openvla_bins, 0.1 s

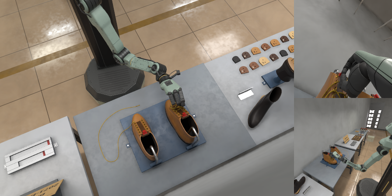R 181 48 1119, 37 93 6, 9 3 -100, 0, tips 22 48 128, 25 64 130, 8 54 75, -14 51 68. Camera 1236, -2 -39 -92

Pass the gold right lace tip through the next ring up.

128 128 128 128 128 128 1 128 128 128 128 128 128 128 128 128 128 128 128
